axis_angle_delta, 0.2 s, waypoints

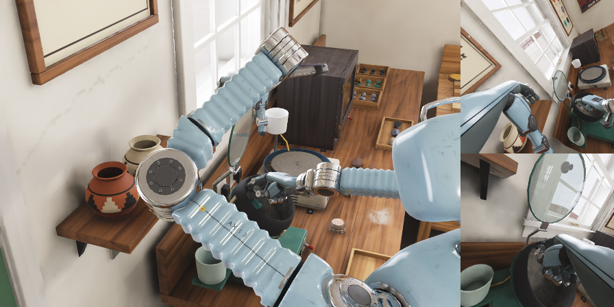R 703 -41 256, 4 36 -93, 99 7 7, 0, tips 34 119 86, 25 170 124, 6 63 69, -9 58 63, -22 58 57. L 532 92 630, 0 0 -100, -100 0 0, 108, tips 16 -23 126, 25 -155 127, 6 -155 127, -11 -156 122, -28 -156 103. Camera -361 527 1091, 80 -35 -49, -41 -91 -1

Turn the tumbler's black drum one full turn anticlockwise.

right position: -3.3 1.6 -0.6; rotation: 0.13 -0.15 0.98 1.1; thumb: 0.0 0.0 0.0; index: 0.5 0.5 -0.3; middle: 0.0 0.0 0.0; ring: 0.0 0.0 0.0; little: 0.0 0.0 0.0
left position: 0.0 0.1 0.0; rotation: -0.62 -0.50 -0.60 0.1
